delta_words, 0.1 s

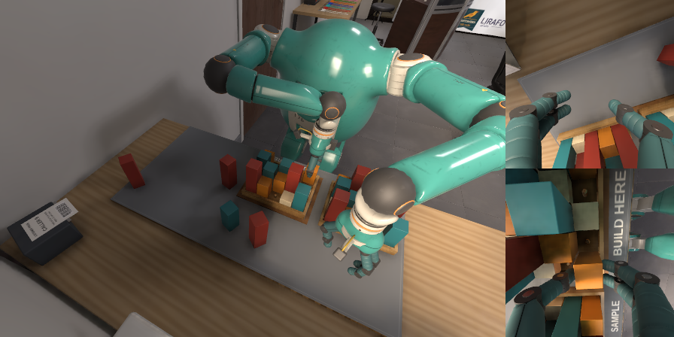R 208 559 526, 0 100 0, 43 0 90, 33, tips 0 -26 145, 12 23 146, -12 23 146. L 212 514 218, 0 100 0, -66 0 75, 54, tips 0 36 145, 12 -35 147, -12 -35 146. Base. Camera 1406, 2 73 68, 100 -2 0

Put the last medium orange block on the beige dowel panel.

R down 4 close 15t500517495i500487496m500487496 L right 0 open 1t500500500i500500500m500500500 B500500500
